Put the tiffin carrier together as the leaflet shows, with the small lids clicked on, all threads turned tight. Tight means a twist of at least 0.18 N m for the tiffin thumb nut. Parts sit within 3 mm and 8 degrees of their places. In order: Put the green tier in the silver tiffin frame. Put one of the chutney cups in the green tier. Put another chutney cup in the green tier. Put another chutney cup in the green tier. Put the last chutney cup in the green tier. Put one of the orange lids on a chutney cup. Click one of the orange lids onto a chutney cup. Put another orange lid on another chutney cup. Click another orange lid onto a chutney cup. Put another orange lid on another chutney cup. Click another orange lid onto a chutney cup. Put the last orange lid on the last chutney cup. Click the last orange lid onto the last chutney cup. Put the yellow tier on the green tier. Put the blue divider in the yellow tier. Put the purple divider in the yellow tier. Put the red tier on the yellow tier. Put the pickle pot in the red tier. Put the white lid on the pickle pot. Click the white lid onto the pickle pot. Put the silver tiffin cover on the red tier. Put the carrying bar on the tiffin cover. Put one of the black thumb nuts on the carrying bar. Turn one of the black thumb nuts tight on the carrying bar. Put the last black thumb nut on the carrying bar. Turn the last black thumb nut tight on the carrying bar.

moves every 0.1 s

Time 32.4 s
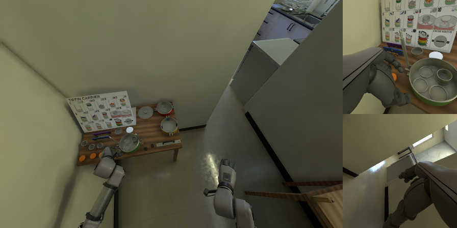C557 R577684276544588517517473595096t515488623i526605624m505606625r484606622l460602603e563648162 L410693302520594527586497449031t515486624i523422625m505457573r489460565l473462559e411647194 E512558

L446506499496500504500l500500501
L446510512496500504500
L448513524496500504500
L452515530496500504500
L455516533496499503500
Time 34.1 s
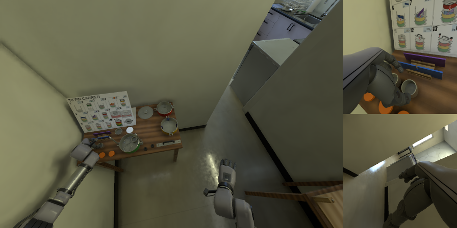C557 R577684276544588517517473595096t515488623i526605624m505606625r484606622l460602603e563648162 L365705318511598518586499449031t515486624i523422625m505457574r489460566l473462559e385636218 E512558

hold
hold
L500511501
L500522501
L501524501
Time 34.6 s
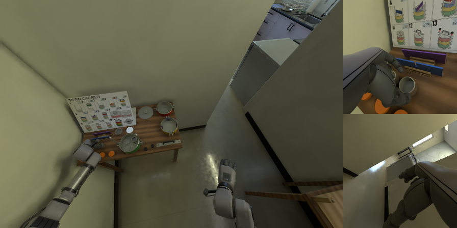C557 R577684276544588517517473595096t515488623i526605624m505606625r484606622l460602603e563648162 L365710318511598518586499449031t515486624i523422625m505457574r489460566l473462559e388638219 E512558

L501518500
L499512500
L500508500
L500504500
hold
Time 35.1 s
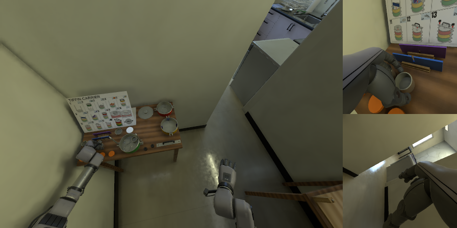C557 R577684276544588517517473595096t515488623i526605624m505606625r484606622l460602603e563648162 L365716319511598518586499449031t515486624i523422625m505457574r489460566l473462559e392642220 E512558

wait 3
Lt500497500i499503500
Lt500495500i499505500
hold
Lt500496500i499505500
Lt500496500i499505500
hold
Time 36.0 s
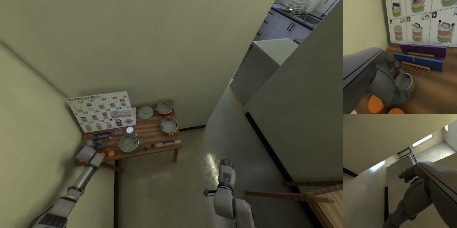C557 R577684276544588517517473595096t515488623i526605624m505606625r484606622l460602603e563648162 L365716319511598518586499449023t515481624i523428626m505457574r489460566l473462559e392642220 E512558

Li500503499
Lt501491499i499509498m500500498r500500498l500500498
Lt502485497i499514496m500500497r500500497
Lt502485497m500500497r500500497l500500497
L500498500t502484496i499516496m500500497r500500497
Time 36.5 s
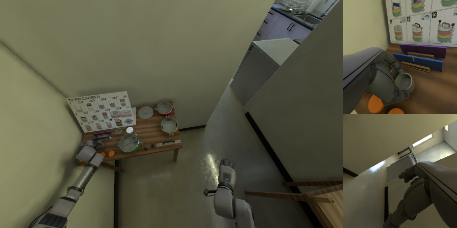C557 R577684276544588517517473595096t515488623i526605624m505606625r484606622l460602603e563648162 L365716319511598518586499449021t514479624i523429625m505457571r489460563l473462557e392642220 E512558

L500495500t502484497m500500497r500500497l500500498
L500489501m500500497r500500497l500500498
L502481502m500500497r500500497l500500498
L507472507500503500500
L515464514500509500500t504484497m500500497r500499498l500499498
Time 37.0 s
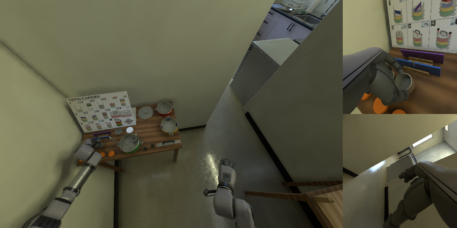C557 R577684276544588517517473595096t515488623i526605624m505606625r484606622l460602603e563648162 L366708320511598518586499448021t513479624i523430625m505457566r489460559l473462554e388639219 E512558

L524460521500515500500
L532460527500518500500
L537464530500520500500m500499498r500499499l500499498
L541467532500522500500
L544471530500523500500
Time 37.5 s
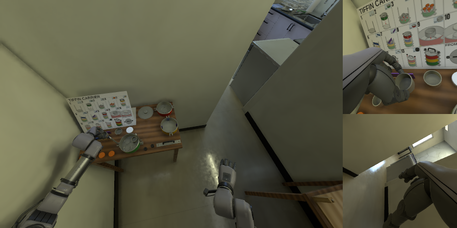C557 R577684276544588517517473595096t515488623i526605624m505606625r484606622l460602603e563648162 L380691332515598514568500426021t514479624i523430625m505456563r488458557l472461552e386636226 E512558

L546474527500524500500r500499499l500499499
L550478520500527499500
L550484511500528499500
L548491498500529500500
L546498485500531500500
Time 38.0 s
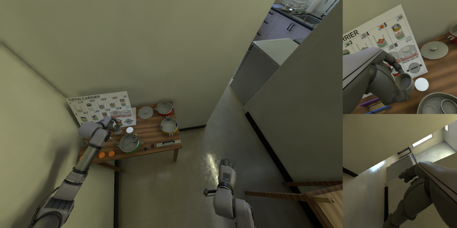C557 R577684276544588517517473595096t515488623i526605624m505606625r484606622l460602603e563648162 L405679342520598506528500404021t514479624i523430625m505456563r488457556l472460550e394641234 E512558

L542506472500531500500
L536515463500530500500
L532524459499530499500
L528532460499530499500
L520536468500527499500
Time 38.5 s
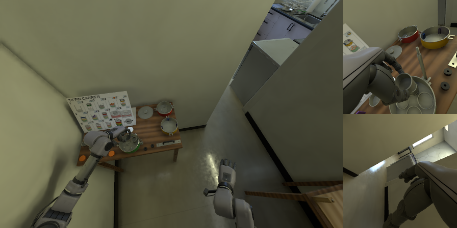C557 R577684276544588517517473595096t515488623i526605624m505606625r484606622l460602603e563648162 L427688324519598493468500405021t514479624i523430625m505456563r488457556l472460550e394643225 E512558

L510536481500520500500
L504529491499513500500
L501514498499506500500
hold
hold
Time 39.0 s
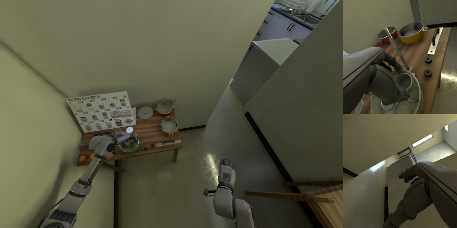C557 R577684276544588517517473595096t515488623i526605624m505606625r484606622l460602603e563648162 L430699319517598489449499414021t514479624i523430625m505456563r488457556l472460550e398645224 E512558

hold
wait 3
L499500500
hold
hold
hold
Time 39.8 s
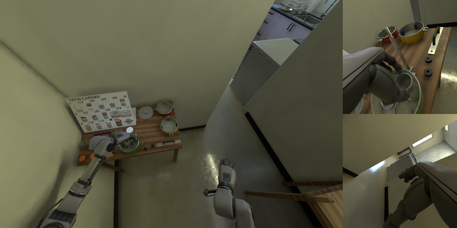C557 R577684276544588517517473595096t515488623i526605624m505606625r484606622l460602603e563648162 L430699319517598489449499414021t514479624i523430625m505456563r488457556l472460550e398645224 E512558

L501511500
L501522500499500500500
L501525500
L500522500
L499518500
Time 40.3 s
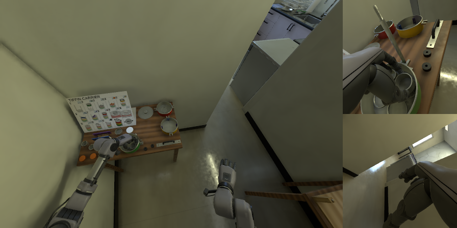C557 R577684276544588517517473595096t515488623i526605624m505606625r484606622l460602603e563648162 L430709319518598488449498414021t514479624i523430625m505456563r488457556l472460550e403647225 E512558

L500513500
L500508500
L500505500
hold
L500501500
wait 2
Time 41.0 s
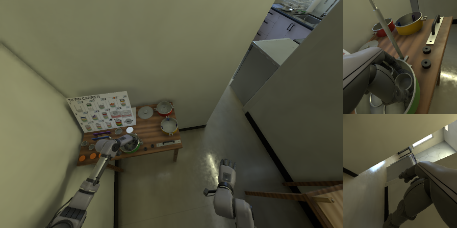C557 R577684276544588517517473595096t515488623i526605624m505606625r484606622l460602603e563648162 L430712319517598488449498414021t514479624i523430625m505456563r488457556l472460550e405649226 E512558

Lt502492499i499508499
L500499500t499500500i500501500
L500498500t500501500i500499500
L500495500
L500485500t501500500i500499500
L499473501500499500500t500501500
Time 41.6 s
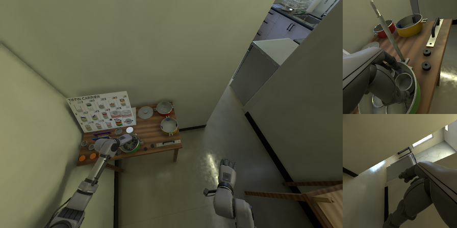C557 R577684276544588517517473595096t515488623i526605624m505606625r484606622l460602603e563648162 L430708319517598488449498414025t514481624i523427626m505456563r488457556l472460550e403648225 E512558

L497461509502491503500t500505500i500495500m500500501
L495456518504482506500i500494500m500501505r500502505l500501504
L489459530505478508500t501503500m500500506r500501505l501503505
L481464539505477509500m500500506r500501505l501502506
L470470543504477509500m500500506r500501505l500501505
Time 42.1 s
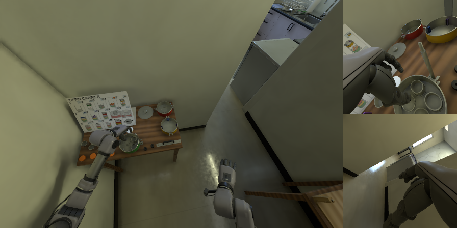C557 R577684276544588517517473595096t515488623i526605624m505606625r484606622l460602603e563648162 L423688333508600499480500402032t515485624i523421626m505456570r489459562l473463556e403647228 E512558

L463476540503478509500m500501505r500501505
L455482534502479509500m500500503l500500502
L449487527502480509500
L443493516501480510500l500500501
L440498506500479510500
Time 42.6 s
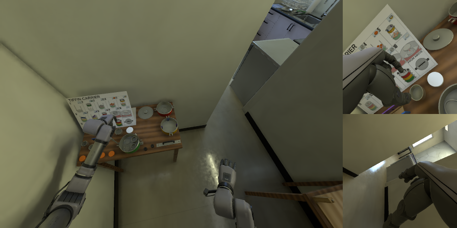C557 R577684276544588517517473595096t515488623i526605624m505606625r484606622l460602603e563648162 L397680346492600501516503401032t515486624i523421626m505456574r489460566l473462559e401644240 E512558

L442504494500480509500
L444509484499480509500
L447515474498481509500
L452518468498482509500
L456522463497482508500
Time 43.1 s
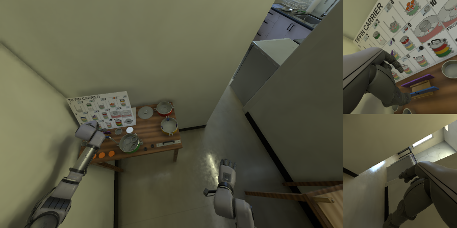C557 R577684276544588517517473595096t515488623i526605624m505606625r484606622l460602603e563648162 L370686334478597494548505412032t515486624i523421626m505456574r489460566l473462560e391639234 E512558

L461525461497482508500
L464531463497481508500
L468534467496482507500
L472534477496484506500
L478528488497488505500
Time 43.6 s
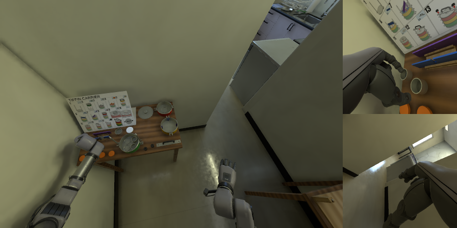C557 R577684276544588517517473595096t515488623i526605624m505606625r484606622l460602603e563648162 L352702317471594480572507431032t515486624i523421626m505456574r489460566l473462560e392641229 E512558

L488517496498493503500
hold
L500501500
hold
L500502500
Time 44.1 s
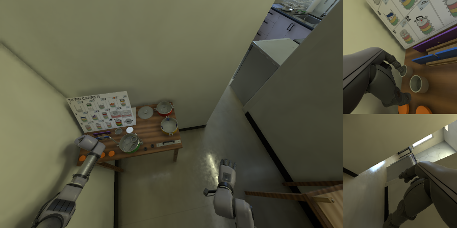C557 R577684276544588517517473595096t515488623i526605624m505606625r484606622l460602603e563648162 L350705316470593477574508433032t515486624i523421626m505456574r489460566l473462560e395642232 E512558

L499511501
L499520501
L501522501
L501519500
L500513500
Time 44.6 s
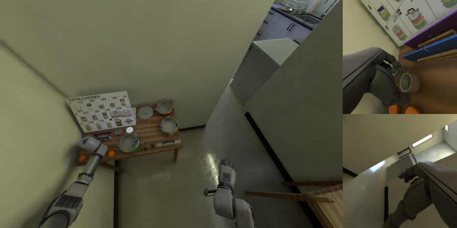C557 R577684276544588517517473595096t515488623i526605624m505606625r484606622l460602603e563648162 L350714317470593477574508433032t515486624i523421626m505456574r489460566l473462560e400645235 E512558

L500508500
hold
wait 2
Lt500498500i500502500
Lt500495500i500505500
hold
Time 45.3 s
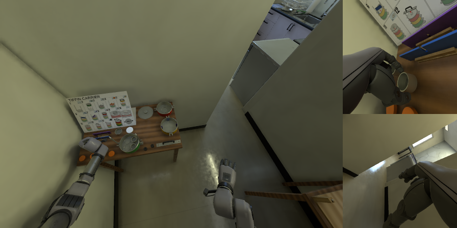C557 R577684276544588517517473595096t515488623i526605624m505606625r484606622l460602603e563648162 L350715317470593477574508433030t515485624i523422626m505456574r489460566l473462560e401645236 E512558

Lt500496500i500505500
Lt500496500i500506500
Lt500499500i500501500
Lt501495499i500505499l500500499
Lt501488498i499511497m500500497r500500497l500500497
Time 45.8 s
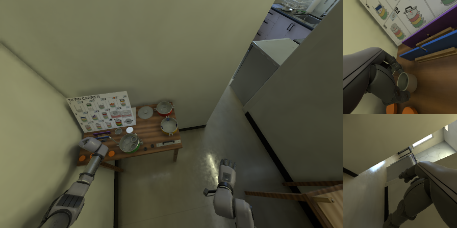C557 R577684276544588517517473595096t515488623i526605624m505606625r484606622l460602603e563648162 L350715317470593477574508433024t515481625i523427626m505456574r489460566l473462560e401645236 E512558

Lt501484497i499516496
L500497500m500500497r500500497l500500497
L500492500t503484497i499516496m500500497r500500497
L500484500m500500497l500500498
L502476502m500500497r500500497l500500498
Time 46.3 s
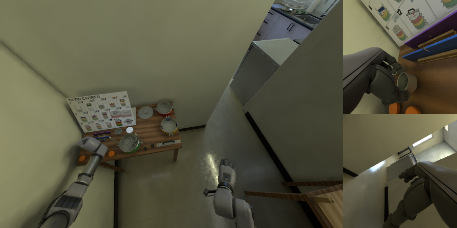C557 R577684276544588517517473595096t515488623i526605624m505606625r484606622l460602603e563648162 L350712317470593478574508433022t514480624i523429625m505456569r489460561l473462555e399644234 E512558

L507464506
L514454511t503483496m500500497r500499497l500499498
L523449516
L530450520m500500497r500499498l500499498
L536453523
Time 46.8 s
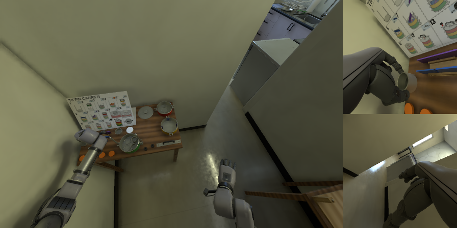C557 R577684276544588517517473595096t515488623i526605624m505606625r484606622l460602603e563648162 L359689323470593478574508433022t514479624i523429625m505456565r488458557l473461552e395642235 E512558

L540458524
L544461524500506500500t503484497m500499499r500499499l500499499
L547463523500513500500
L549466520499521500500
L552470518499526500500
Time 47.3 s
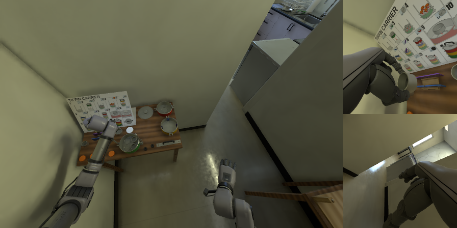C557 R577684276544588517517473595096t515488623i526605624m505606625r484606622l460602603e563648162 L382669335467593483562508422022t514480624i523429625m505455563r488457556l472460551e408646245 E512558

L552477514500529500500
L551482509500531500500
L545491502500531499500
L539499496500531499500
L531508488500531499500
